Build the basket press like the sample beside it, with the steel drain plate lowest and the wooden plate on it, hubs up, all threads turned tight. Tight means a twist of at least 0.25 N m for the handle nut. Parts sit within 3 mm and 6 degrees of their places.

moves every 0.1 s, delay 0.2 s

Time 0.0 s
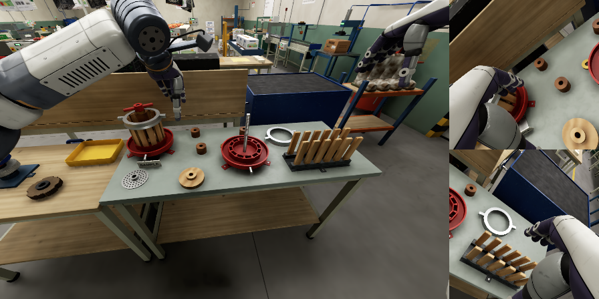C540 R592526351500600500489500599096t515488623i521606624m504606625r487607622l472604602e626538282 L466551360500600500511500401096t515512623i521394624m504394625r487393622l472396602e400532299 E493540

hold
R500498500 L500498500
R500492500e500492500 L500492500e500492500
R500484500e500484500 L500484500e500484500
R500477499e500478500 L500477500e500478500
R500473499e498475502 L500473499e501476500
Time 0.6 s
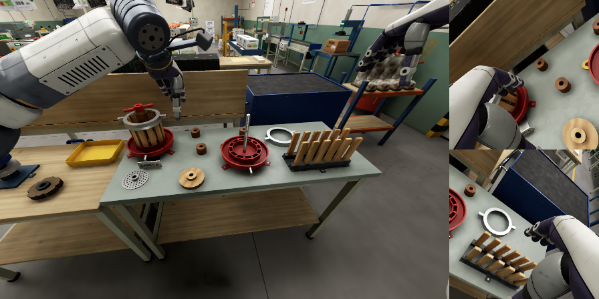C540 R592525351500600500489500599096t515488623i521606624m504606625r487607622l472604602e626539282 L466550360500600500511500401096t515512623i521394624m504394625r487393622l472396602e400533298 E493540

R500474500e498476502 L500474500e501476500
R500479501e500479501 L500479500e500479500
R500480501e500479500 L500480500e500479500
R500479500e500479499 L500480500e500479500
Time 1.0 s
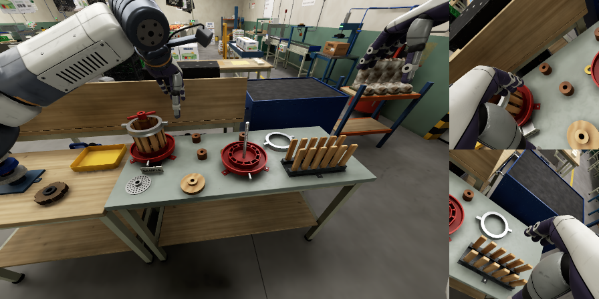C540 R592524351500600500489500599096t515488623i521606624m504606625r487607622l472604602e626538283 L466549360500600500511500401096t515512623i521394624m504394625r487393622l472396602e400532299 E493540

R500479499e500479500 L500479500e500480500
R500479500e500479500 L500479500e500479500
R500480500e500480500 L500480500e500479500
R500483500e501482499 L500483500e499481500
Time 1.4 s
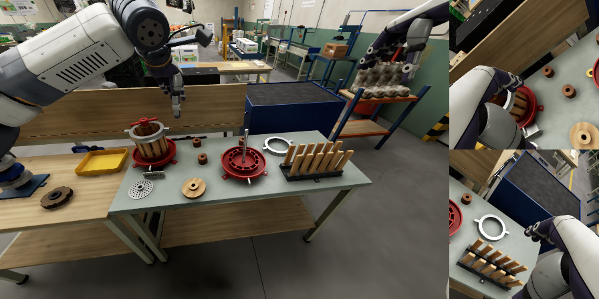C540 R592524351500600500489500599096t515488623i521606624m504606625r487607622l472604602e626539283 L466549360500600500511500401096t515512623i521394624m504394625r487393622l472396602e400533299 E493540

R500489500e503486497 L500489500e498485500
hold
hold
hold
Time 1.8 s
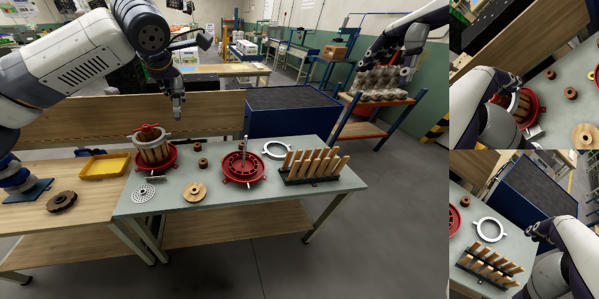C540 R592526351500600500489500599096t515488623i521606624m504606625r487607622l472604602e626539282 L466551360500600500511500401096t515512623i521394624m504394625r487393622l472396602e400533299 E493540

hold
hold
hold
B500500496
B500500487
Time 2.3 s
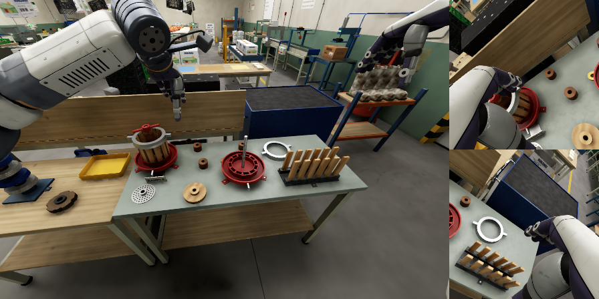C540 R592526351500600500489500599096t515488623i521606624m504606625r487607622l472604602e627539282 L466551360500600500511500401096t515512623i521394624m504394625r487393622l472396602e400532298 E493540

B500500476
B500500465
B500500455
B500500447
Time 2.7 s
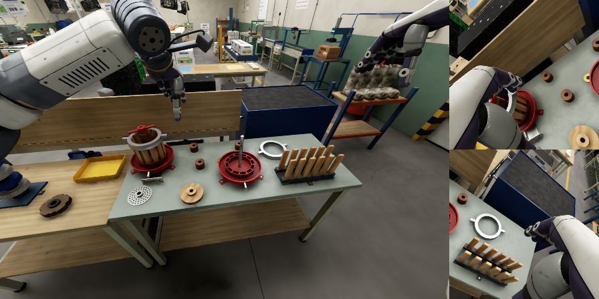C540 R592526351500600500489500599096t515488623i521606624m504606625r487607622l472604602e627539282 L466551360500600500511500401096t515512623i521394624m504394625r487393622l472396602e400532298 E493540

B500500439
B500500432
B500500426
B500500424
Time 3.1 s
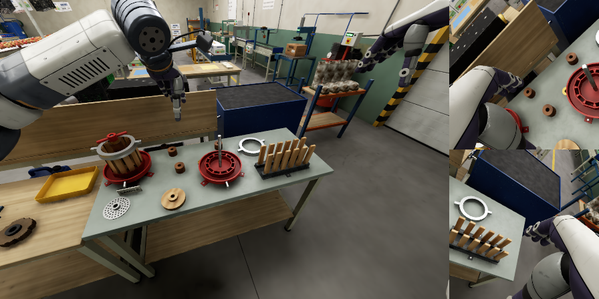C540 R592526351500600500489500599096t515488623i521606624m504606625r487607622l472604602e627539282 L466551360500600500511500401096t515512623i521394624m504394625r487393622l472396602e400532298 E493540

B500500422
B500500421
B500500422
B500500424
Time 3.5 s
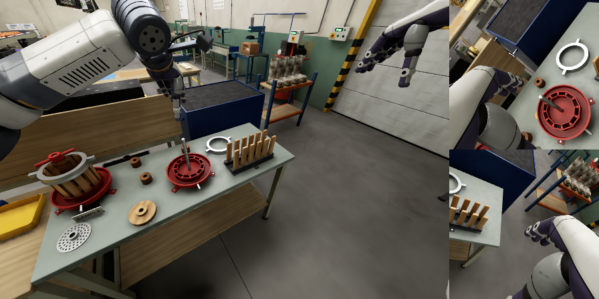C540 R592526351500600500489500599096t515488623i521606624m504606625r487607622l472604602e626539282 L466551360500600500511500401096t515512623i521394624m504394625r487393622l472396602e400532298 E493540

B500500428
B500500433
B500500440
B500500449
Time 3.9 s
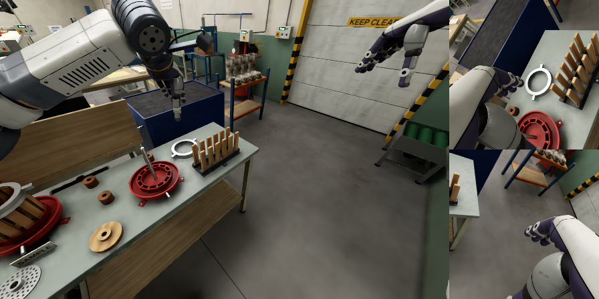C540 R592526351500600500489500599096t515488623i521606624m504606625r487607622l472604602e626539282 L466551360500600500511500401096t515512623i521394624m504394625r487393622l472396602e400532298 E493540

B500500457
B500500467
B500500478
B500500489
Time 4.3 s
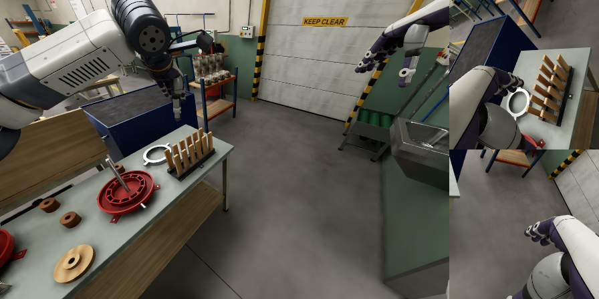C540 R592526351500600500489500599096t515488623i521606624m504606625r487607622l472604602e626539282 L466551360500600500511500401096t515512623i521394624m504394625r487393622l472396602e400532299 E493540

hold
hold
hold
hold
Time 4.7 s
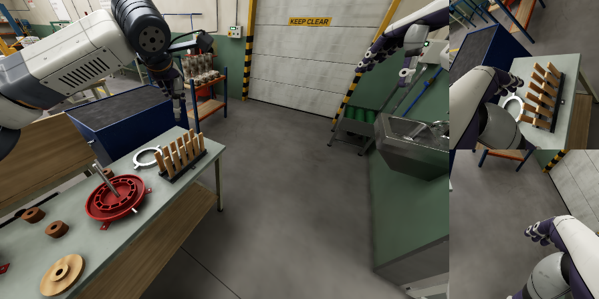C540 R592526351500600500489500599096t515488623i521606624m504606625r487607622l472604602e626539282 L466551360500600500511500401096t515512623i521394624m504394625r487393622l472396602e400532299 E493540

hold
E503500
E519501
E548502
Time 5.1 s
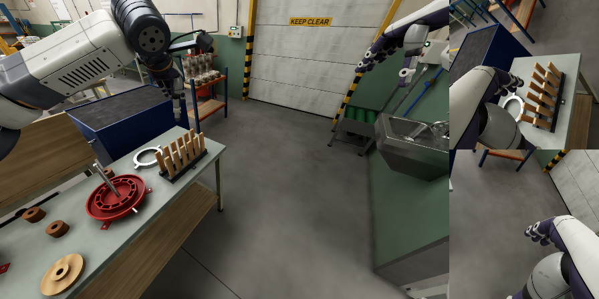C540 R592526351500600500489500599096t515488623i521606624m504606625r487607622l472604602e626539282 L466551360500600500511500401096t515512623i521394624m504394625r487393622l472396602e400532299 E493540

E583503
E613505
E633506
E637506
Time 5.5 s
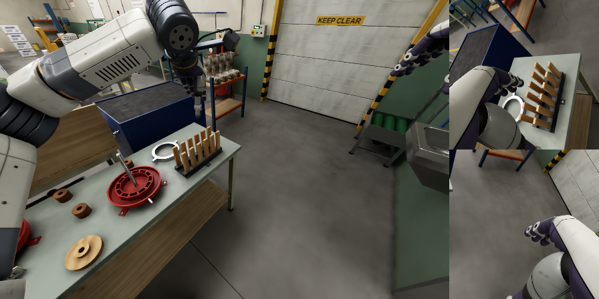C540 R611525334500600500505500600096t515488623i521606624m504606625r487607622l472604602e633538260 L488551363500600500494500400096t515512623i521394624m504394625r487393622l472396602e413532314 E503541

E628505
E605504
E571503
hold
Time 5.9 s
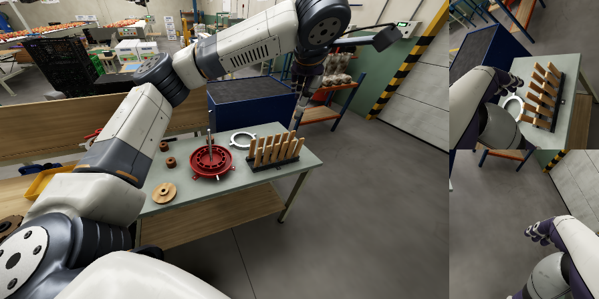C542 R651525247500600500563500577096t515488623i521606624m504606625r487607622l472604602e626538175 L569550344500600500437500423096t515512623i521394624m504394625r487393622l472396602e479532349 E539542

hold
hold
hold
hold
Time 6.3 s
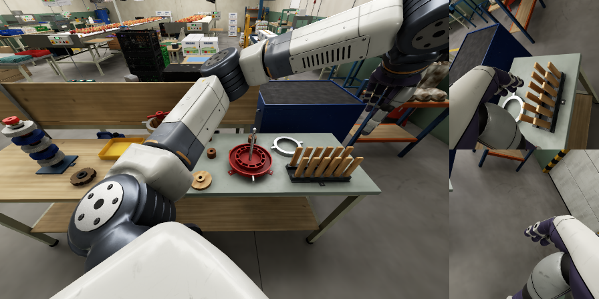C542 R651525220500600500576500565096t515488623i521606624m504606625r487607622l472604602e614538153 L589550329500600500424500435096t515512623i521394624m504394625r487393622l472396602e501531350 E549543

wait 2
Lm500502500
Li498500500m500519499r500511501l500502501
Li496500500m500544485r500542494l502524507
Li495500500m501555462r502564467l506554496
Lm502542456r503552448l507562468
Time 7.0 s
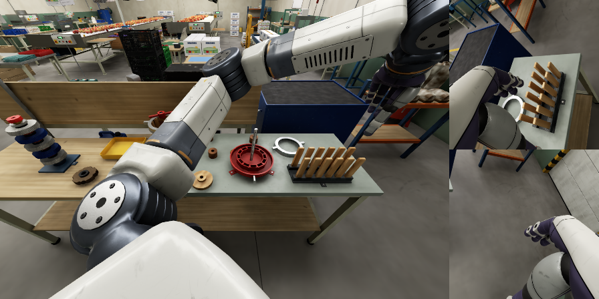C542 R651525219500600500577500564096t515488623i521606624m504606625r487607622l472604602e613538153 L589550329500600500423500436096t515512623i520394624m504405625r488400622l472397603e501531350 E550543

Li498500500m502519468r502524453l504538454
Lm501504487l502512463
Lm501501494l500499483
Lt500499500i500501500m500500495r500500497l501500495
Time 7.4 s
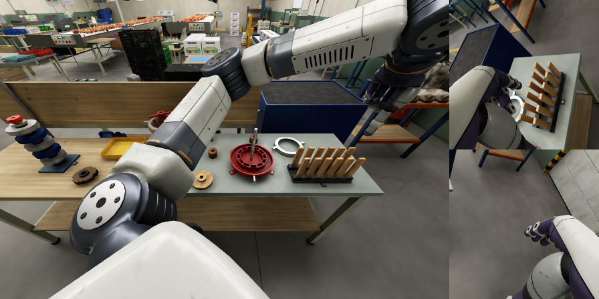C542 R651525219500600500577500564096t515488623i521606624m504606625r487607622l472604602e613538153 L589550329500600500423500436071t515512623i516395624m506456579r490460569l478461565e501531350 E550543

L493505504t500488501i500511501l500500498
L483512509t500486501i500512501m500500498
L470519515t500485501i500515501
L460522519t500487500i500514500
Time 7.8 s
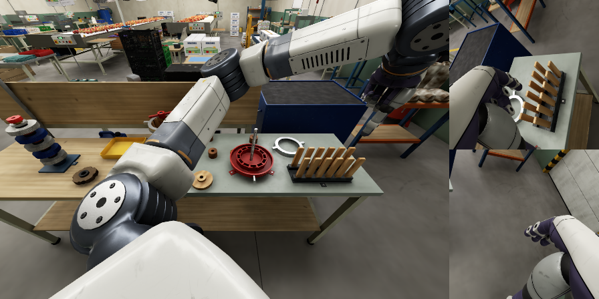C542 R651525219500600500577500564096t515488623i521606624m504606625r487607622l472604602e613538153 L587551330500600500423500436061t515506624i516402625m506456574r490460566l478461560e500532351 E550543

L453524520t500497500i500503500l501500499
L451525519t500488500i500511500m500500499r500499499l501500498
L451524517t500495500i500504500m499500500r500499500l501500500e444517510
L452523516t500496500m500500501e444514505
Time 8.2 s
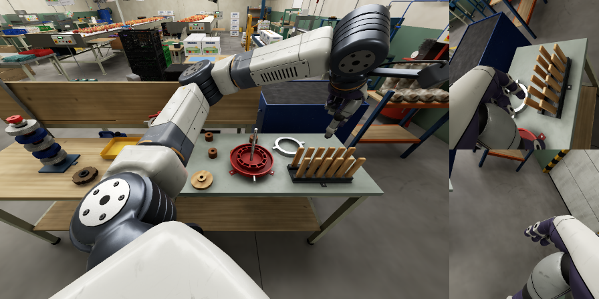C542 R651525219500600500577500564096t515488623i521606624m504606625r487607622l472604602e613538152 L568562338500600500423500436041t515492624i516415625m506456574r490460566l479461559e479542359 E550543

L451523516t500495500i500506500m500500501l500500501e441515501
L450523516t501485498i501516498m500500497r500500497l500500498e440515496
L450522516t500496500i500504500m500500499r500501500l500500499e438514491
L450522515t500505500i499493500r500500501l501500500e439512485
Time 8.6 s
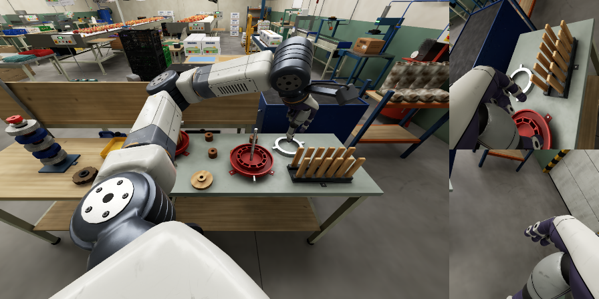C542 R651525219500600500577500564096t515488623i521606624m504606625r487607622l472604602e613538153 L550571345500600500423500436031t515485624i516423625m506456575r490459566l479461560e460546361 E550543

L450522515i499489501m500500502l500500501e437509479
L450522514
L449522514500499500500
L449522514500497499500
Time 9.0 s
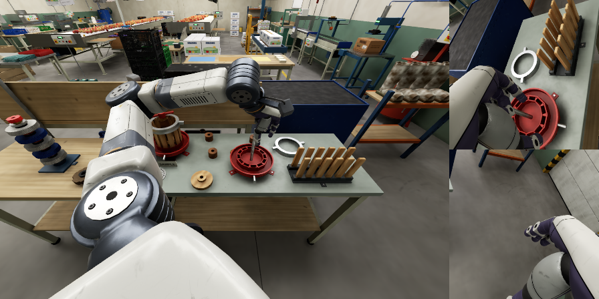C542 R651525219500600500577500564096t515488623i521606624m504606625r487607622l472604602e613538152 L529580351500600500423500436033t515486624i515420625m506456574r490460566l479461559e434552355 E550543

L449522514499493498500
L449522514499488496500
L448522514499484494500e451499445
L448522513499483493500
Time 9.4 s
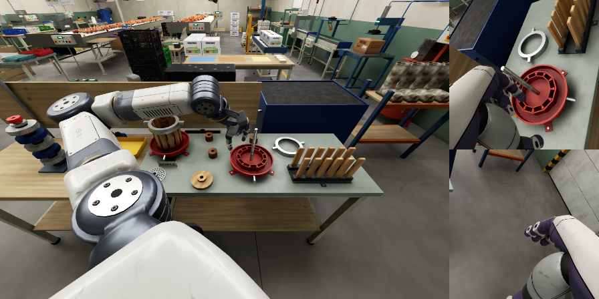C542 R651525219500600500577500564096t515488623i521606624m504606625r487607622l472604602e613538152 L508589357502600499428501431034t515487624i515420625m506456574r490460566l478461559e409553339 E550543

L448522512499482493500
L448523512499482493500
L448523512499481493500e479500447
L448523512499481494500e482502450
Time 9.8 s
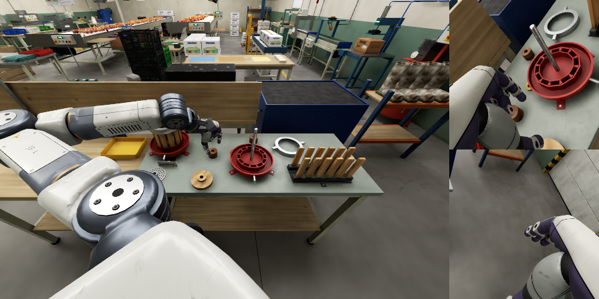C542 R651525219500600500577500564096t515488623i521606624m504606625r487607622l472604602e613538153 L487599363513599500448506415034t515487624i515420625m506456574r490460566l478461560e391551316 E550543

L448524512499482494500e487506454
L448524512499482493500
L449525511499482493500
L449524510499482493500
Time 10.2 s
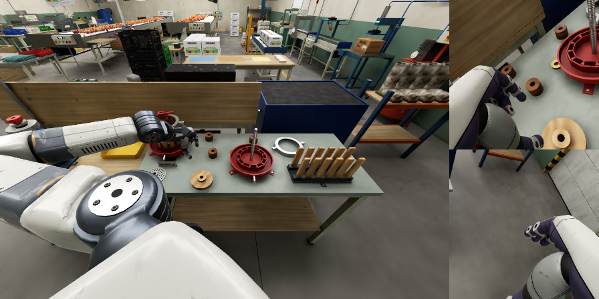C542 R651525219500600500577500564096t515488623i521606624m504606625r487607622l472604602e613537153 L465608368522597503473509404034t515487624i515420625m506456574r490460566l478461560e383551295 E550543

L449526510499482494500e498513470
L449526509499482494500e500508479
L450528509499482493500e499495488
L450529508498482493500e500489496
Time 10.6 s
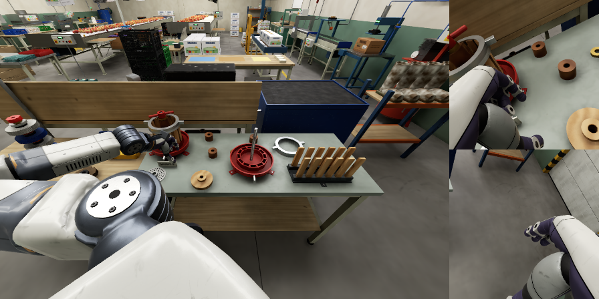C542 R651525219500600500577500564096t515488623i521606624m504606625r487607622l472604602e613538153 L444619372531595508499509400034t515487624i515420625m506456574r490460566l478461560e381555280 E550543

L452530508499482493500e499498498
Re500500500 L453532508499482494500e500508498
L456535506499482494500e500519495
L461538504499482494500e501526497
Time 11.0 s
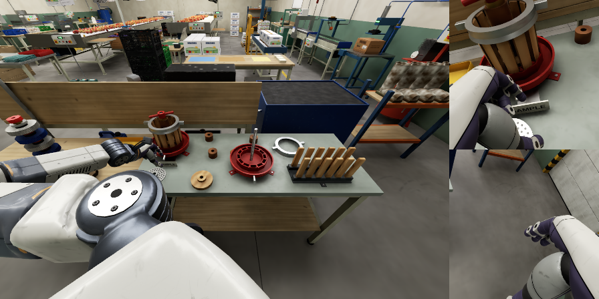C542 R651525219500600500577500564096t515488623i521606624m504606625r487607622l472604602e613538153 L424631376538591515526505404034t515487624i515420625m506456574r490460566l478461560e381553277 E550543

L473536502499485495500e502530495
L487531501499491497500e504533497
L495521501500496499500e504526497
L499510500e502512498
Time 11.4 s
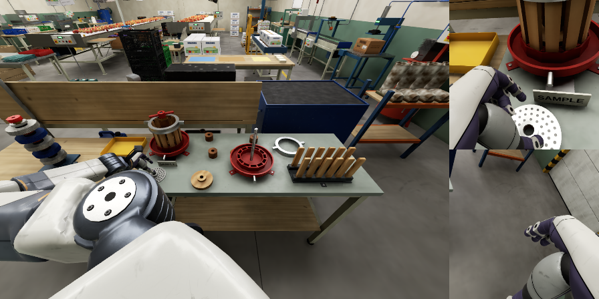C542 R651525219500600500577500564096t515488623i521606624m504606625r487607622l472604602e613538153 L410648378541588522548500412034t515487624i515420625m506456574r490460566l478461560e382566276 E550543

hold
hold
hold
L500503499t500494500i500505500
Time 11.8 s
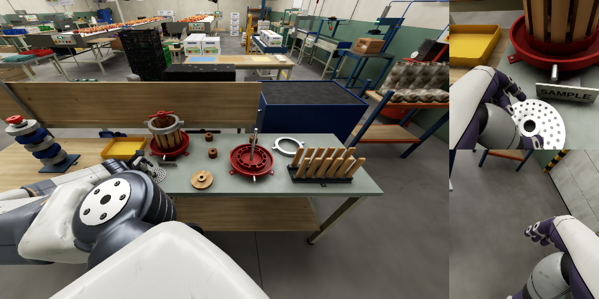C542 R651525219500600500577500564096t515488623i521606624m504606625r487607622l472604602e613538153 L410650378541588523549500413034t515487624i515420625m506456574r490460566l478461560e382569275 E550543

L501508497e500502499
L501512497i500505500e501505501
L500513498t500496500i500505500e501506502
L500511499t500496500i500505500
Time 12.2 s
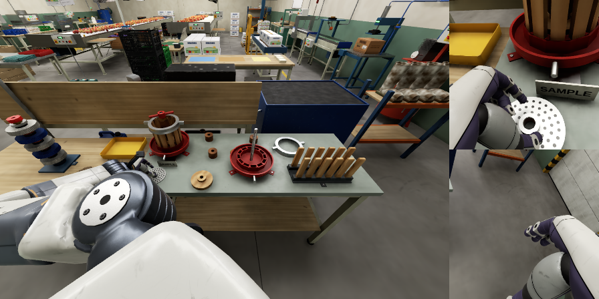C542 R651525219500600500577500564096t515488623i521606624m504606625r487607622l472604602e613538153 L410652377541588523549500413027t515483624i515424626m506456574r490460566l478461560e382570275 E550543

L500508500i500505500
L500504500t500496500i500505500
Lt500496500i500505500
Lt500496500i500506500
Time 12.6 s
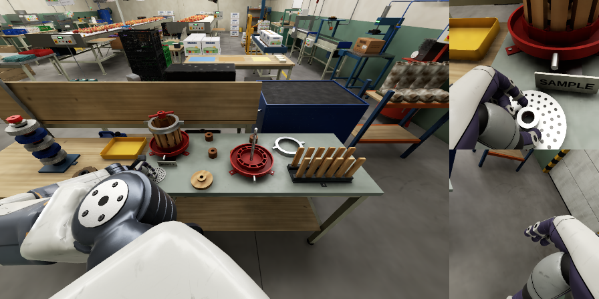C542 R651525219500600500577500564096t515488623i521606624m504606625r487607622l472604602e613538153 L410656377541588523549500413021t515479624i515429626m506456574r490460566l478461560e383572275 E550543

Lt500496500i500501500
Lt499500500i500503499
Lt500493498i501510497m500500499r500500499l500500499
Lt501485496i502517495m500500497r500500497l501500497
Lt502479494i503521493
L500499496i503519494m500500497r500500497
